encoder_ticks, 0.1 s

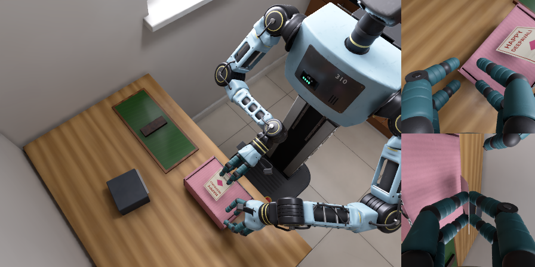R joints 27 18 -72 116 -29 -88 72, 471 -3 151, 89 -1 -46, 46 0 89, 0, tips 18 -5 131, 19 6 132, -19 6 130, -19 -6 130. L joints 34 34 -37 103 54 -74 81, 546 106 146, 38 -44 -82, -76 -65 0, 22, tips 18 19 132, 19 -19 131, -19 -19 131, -19 19 131. Torso joints 783. Base. Camera 776 160 1079, -32 -33 -89, -77 64 4
2357,2253,1232,3364,1723,1051,2863,0,18,-5,131,19,6,132,-19,6,130,-19,-6,130,2439,2434,1624,3215,2658,1211,2971,22,18,19,132,19,-19,131,-19,-19,131,-19,19,131,783,0,0,2048

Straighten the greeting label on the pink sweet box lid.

2356,2246,1229,3360,1722,1051,2862,0,18,3,126,19,-8,124,-19,-4,125,-19,4,125,2438,2434,1625,3215,2658,1212,2970,22,18,18,132,19,-19,131,-19,-19,131,-19,18,131,783,0,0,2048
